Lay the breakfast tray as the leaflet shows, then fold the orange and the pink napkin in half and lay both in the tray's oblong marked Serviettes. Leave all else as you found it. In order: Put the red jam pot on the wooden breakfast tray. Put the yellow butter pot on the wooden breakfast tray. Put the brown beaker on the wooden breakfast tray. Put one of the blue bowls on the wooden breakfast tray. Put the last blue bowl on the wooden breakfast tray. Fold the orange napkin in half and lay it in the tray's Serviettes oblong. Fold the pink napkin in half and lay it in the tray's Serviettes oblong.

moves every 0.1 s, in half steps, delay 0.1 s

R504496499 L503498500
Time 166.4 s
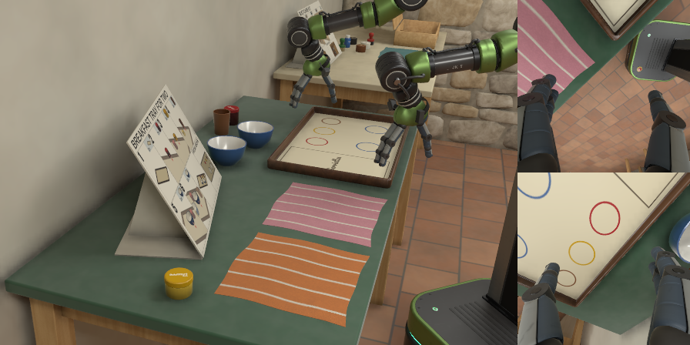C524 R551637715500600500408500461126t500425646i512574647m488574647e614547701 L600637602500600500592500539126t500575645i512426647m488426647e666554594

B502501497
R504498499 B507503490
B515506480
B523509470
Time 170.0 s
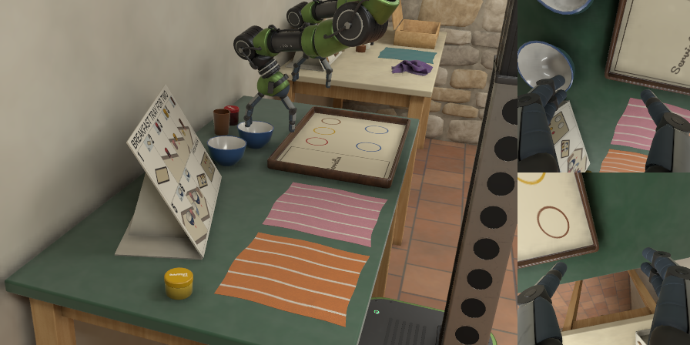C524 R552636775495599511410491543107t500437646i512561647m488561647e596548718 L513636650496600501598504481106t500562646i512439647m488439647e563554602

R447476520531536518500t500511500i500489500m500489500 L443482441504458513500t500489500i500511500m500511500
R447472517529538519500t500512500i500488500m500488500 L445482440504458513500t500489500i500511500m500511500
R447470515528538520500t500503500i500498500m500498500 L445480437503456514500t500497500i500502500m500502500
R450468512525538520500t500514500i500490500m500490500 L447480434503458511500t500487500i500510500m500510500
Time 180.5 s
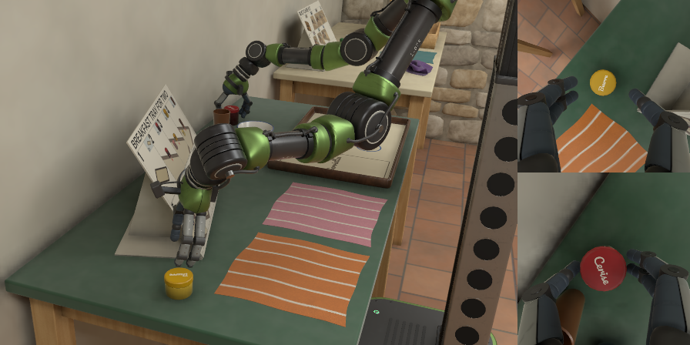C524 R483660743488597523590500544060t500461646i512538647m488538647e582589702 L470643494476597491467500594073t500546645i512455647m488455647e556592536

Rt500511500i500488500m500488500
Rt500503499i500498499m500498499
Rt500507498i500496499m500496499
Rt500512497i500493498m500493498
Rt500511497
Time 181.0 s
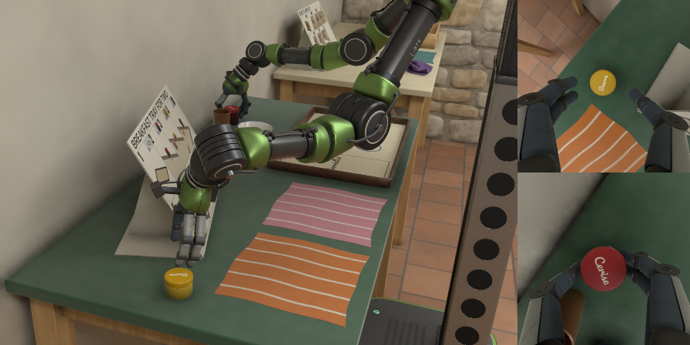C524 R483660743488597523590500544047t500468646i512531647m488531647e582589702 L470643494476597491467500594073t500546645i512455647m488455647e556592536

Rt500513497i500490498m500490498
Ri500489498m500489498
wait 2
R507472499500498500500
R514446495500496500500
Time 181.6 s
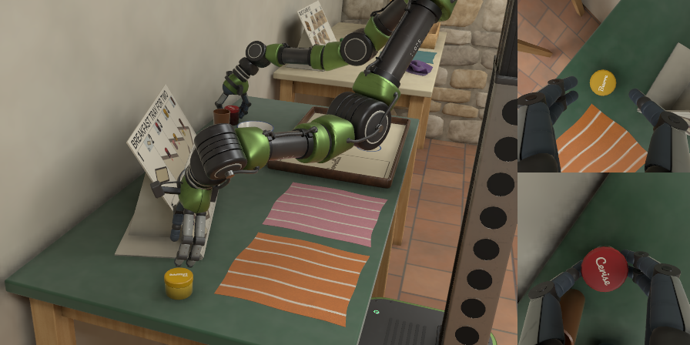C524 R483660743488597523590500544045t500469645i512531647m488531647e582589702 L470643494476597491467500594073t500546645i512455647m488455647e556592536

R537422481500492500500
R563416464500488500500
R593434449500482500500
R610456438500478500500
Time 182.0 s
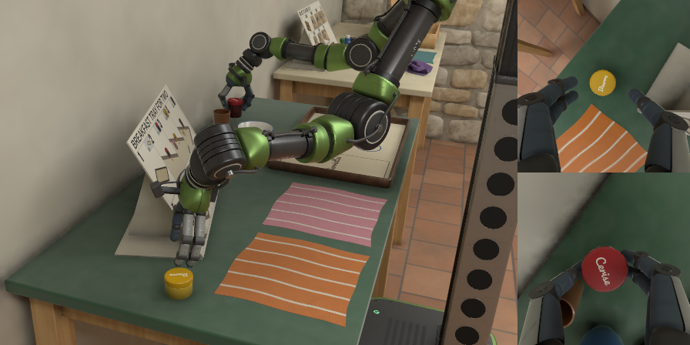C524 R487651741488597523588500548045t500469645i512531647m488531647e588594699 L469643494476597491467500594073t500546645i512455647m488455647e556592536

R623480432500476500500
R627492430500474500500
R629498429499474499500
R627500427499474499500
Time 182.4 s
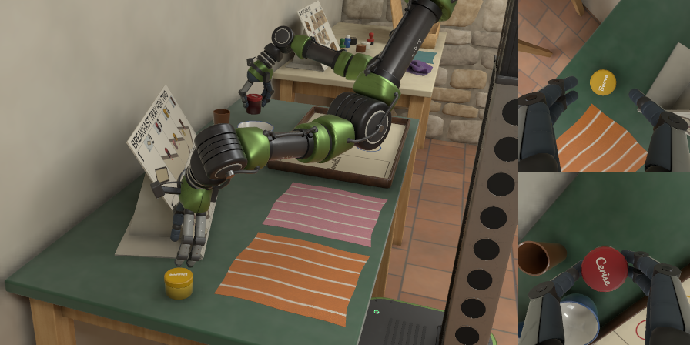C524 R504646730484596521581500558045t500469645i512531647m488531647e605604692 L470643494476597491467500594073t500546645i512455647m488455647e556592536

R627500427499474499500
R627502427500474500500
R627504427500472500500
R627508427499472499500
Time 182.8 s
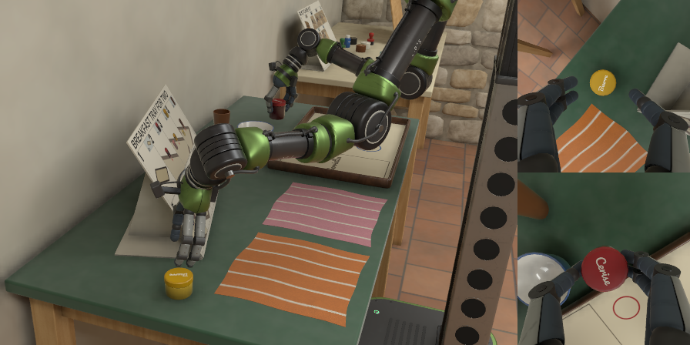C524 R524646719482596519572500569045t500469645i512531647m488531647e623609683 L470643494476597491467500594073t500546645i512455647m488455647e556592536

R626512429499474499500
R621516433499476499500
R606516440500478500500
R586514453500482500500
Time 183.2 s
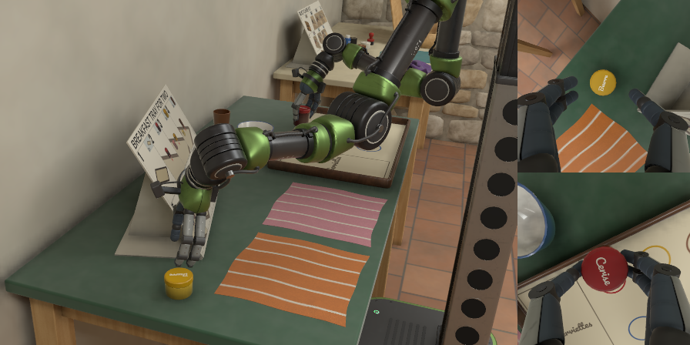C524 R544647707479597516562500579045t500469645i512531647m488531647e641610674 L470643494476597491467500594073t500546645i512455647m488455647e556592536

R554508470
hold
hold
hold
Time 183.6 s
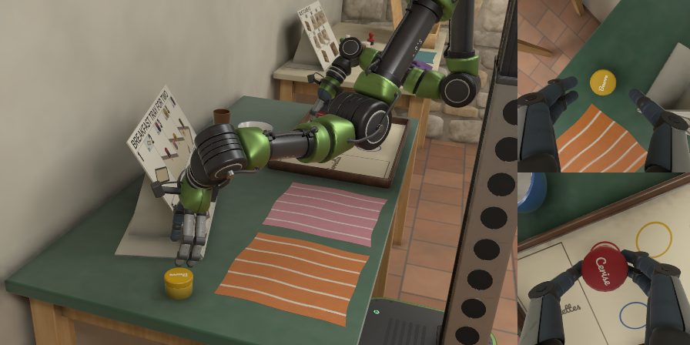C524 R554649701478596514555500583045t500469645i512531647m488531647e652609668 L470643494476597491467500594073t500546645i512455647m488455647e556592536

hold
hold
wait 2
R503500503
hold
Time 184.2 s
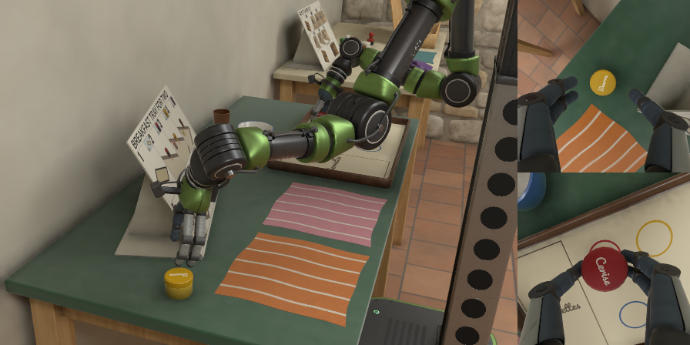C524 R554649701478597514555500583045t500469645i512531647m488531647e652609668 L470643494476597491467500594073t500546645i512455647m488455647e556592536

hold
hold
R504520499 L500522500
R504540496 L499548499
R504550496 L499580499
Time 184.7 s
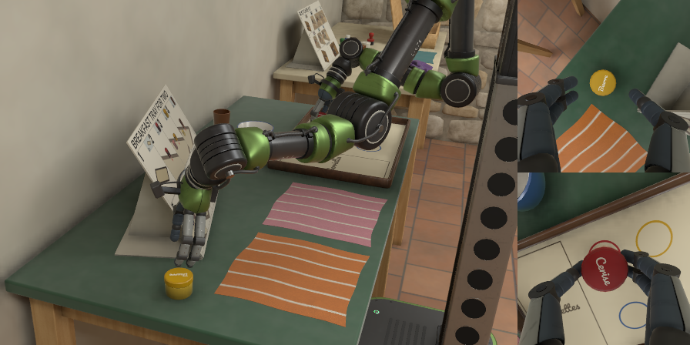C524 R554650701478597514555500583045t500469645i512531647m488531647e652609668 L470644494476597491467500594073t500546645i512455647m488455647e556592536

R504544499 L500594500
R504528499 L501590501
R503516500500500500500 L503572500
L504544501
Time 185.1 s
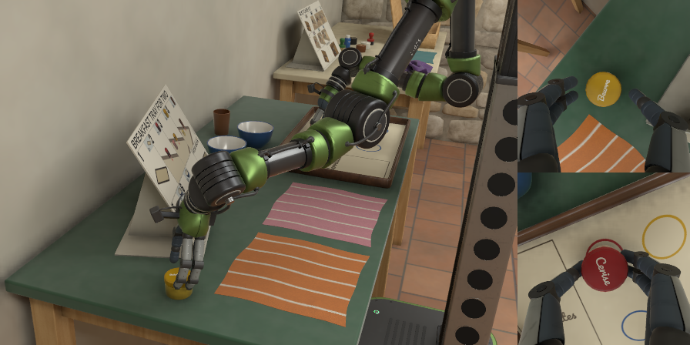C524 R555658701478597514555500583045t500469645i512531647m488531647e653608667 L469657493476597492467500594073t500546645i512455647m488455647e555590535

L504522501
hold
Rt500509498i500492498m500492498 Lt500496500i500504500m500504500
Rt500503500i500497500m500497500 Lt500488500i500512500m500512500
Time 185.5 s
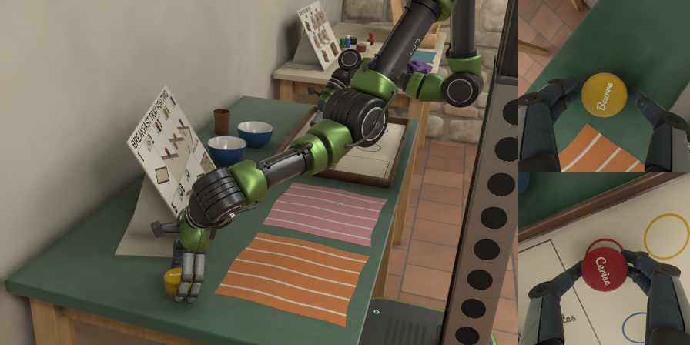C524 R555658701478597514555500583045t500469645i512531647m488531647e653608667 L469663493476597491467500594073t500546645i512455647m488455647e554590535

Rt500499500i500501500m500501500 Lt500488500
Rt500498500i500502500m500502500 Lt500488500i500512500m500512500
Rt500497500i500504500m500504500 Lt500488500i500512500m500512500
Rt500496500i500505500m500505500 Lt500498500i500501500m500501500
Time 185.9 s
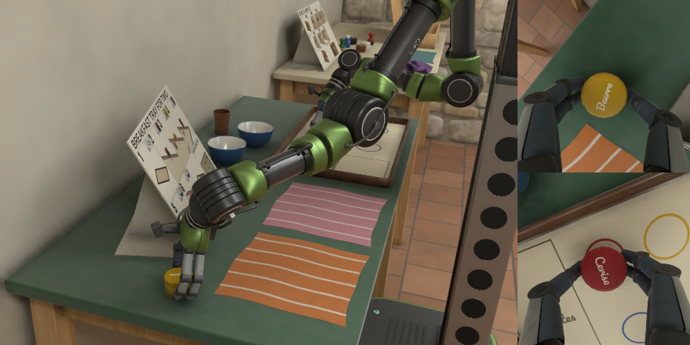C524 R555658701478597514555500583048t500467645i512532647m488532647e653608667 L469664494476597491467500594051t500534646i512466647m488466647e554590535

Rt500491500i500508500m500508500 Lt500495499i500503499m500503499
Rt500493500 Lt500490497i500506498m500506498
Rt500495500 Lt500489497i500508498m500508498
Lt500487497i500511498m500511498
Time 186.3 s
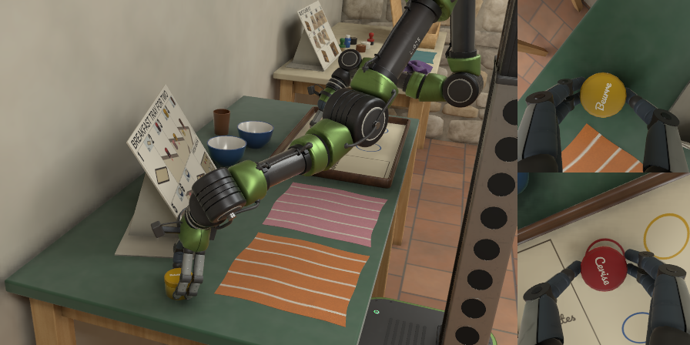C524 R555658701478597514555500583062t500460645i512539647m488539647e653608667 L469664494476597491467500594047t500532646i512468647m488468647e554590535

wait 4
L501496501
hold
hold
R504472501
R500442503
R487410504
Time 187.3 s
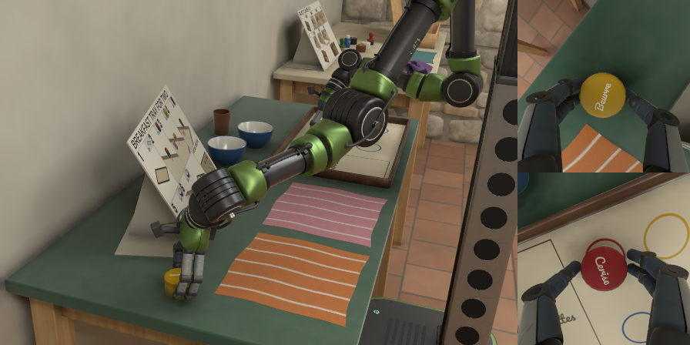C524 R555658701478597514555500583065t500458645i512540647m488541647e653608667 L469664494476597491467500594046t500532645i512468647m488468647e554589535

R467396509
R430414517
R398446524t500496500i500504500m500504500 L501496501
R372474529
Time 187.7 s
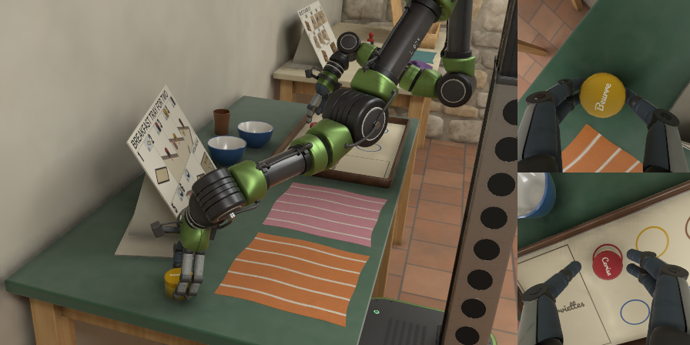C524 R550643702478596514555500583065t500458645i512541647m488541647e647610671 L469663493476597491467500594046t500532645i512468647m488468647e554589535

R361490531t500496500i500504500
R359494533
R359496533m500501500
R359496533
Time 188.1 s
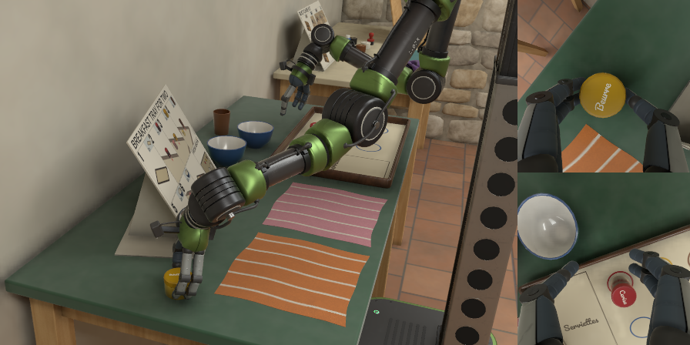C524 R529641706479597514555500583073t500454645i512544647m488544647e627610680 L469663494476597491467500594046t500532645i512468647m488468647e554589535

R358498531
R358498531
R358498531
R359496533
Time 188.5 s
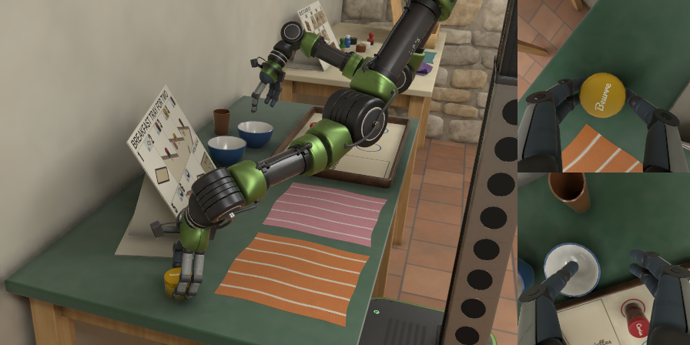C524 R506641711479597514555500583074t500454645i512545647m488545647e607605688 L469663494476597491467500594046t500532645i512468647m488468647e554590535

R364496531
R382496528
R406498521
R442498514
